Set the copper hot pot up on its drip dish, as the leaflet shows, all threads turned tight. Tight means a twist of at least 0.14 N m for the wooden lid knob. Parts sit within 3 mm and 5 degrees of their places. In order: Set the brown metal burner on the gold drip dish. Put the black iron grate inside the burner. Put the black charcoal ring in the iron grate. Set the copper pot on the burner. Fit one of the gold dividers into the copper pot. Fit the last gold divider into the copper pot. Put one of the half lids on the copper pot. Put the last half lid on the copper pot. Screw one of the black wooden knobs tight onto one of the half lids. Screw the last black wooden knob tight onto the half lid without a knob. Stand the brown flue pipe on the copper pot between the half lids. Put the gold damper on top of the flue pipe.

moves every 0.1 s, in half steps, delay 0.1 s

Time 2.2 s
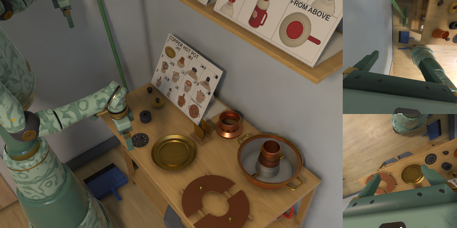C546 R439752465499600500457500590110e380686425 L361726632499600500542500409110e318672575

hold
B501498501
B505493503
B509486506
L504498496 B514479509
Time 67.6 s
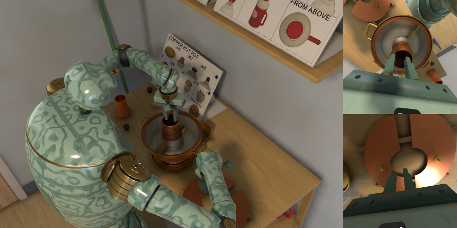C546 R515815439500600500562500421019e520749367 L484764499499600499403499524026e437722553

L575524565502448498500
L571540563502450498500
L566556558502454498500
L560568555502458498500
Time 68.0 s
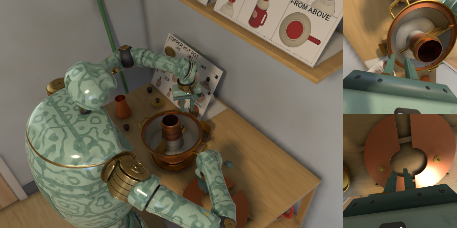C546 R515814439500600500562500421019e520749367 L501769514499600499401499484026e439724551

L556576551502460498500
L553580546502462498500
L544582537500468498500
L533578530500478496500
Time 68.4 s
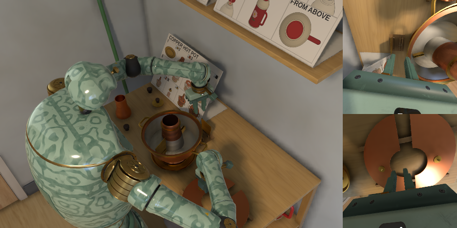C546 R515814439500600500562500421019e520749367 L513785525499600499411499455026e444732545

L522562521502486496500
L513542512502492498500
L506522503502496498500
hold
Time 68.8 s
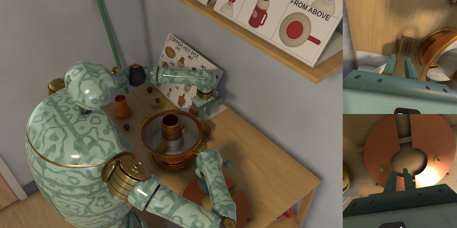C546 R515814439500600500562500421019e520749367 L519798530499600499417499444026e447738538

hold
hold
hold
L501516494
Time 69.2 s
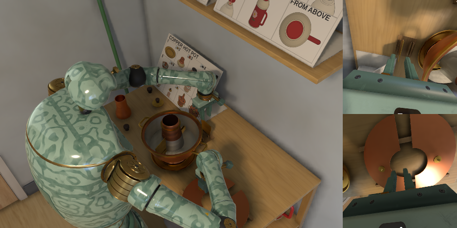C546 R515814439500600500562500421019e520749367 L519799530500600500418500443026e447739538

L503532490500502500500
L503538492
L500534498
L498528498
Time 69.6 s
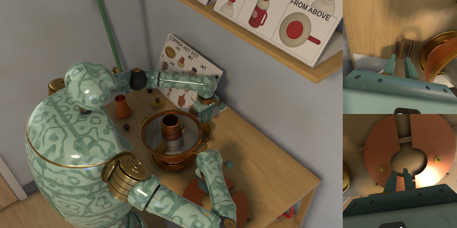C546 R516815439500600500562500421019e520749367 L520805529500600500417500444026e448742536

L498520498
L500510500
hold
hold
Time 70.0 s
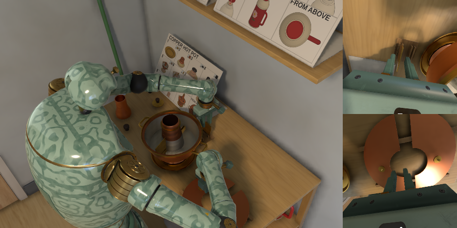C546 R515815439500600500562500421019e520749367 L519810529500600500417500444026e448744534

hold
L498500500500500500474
hold
hold
hold
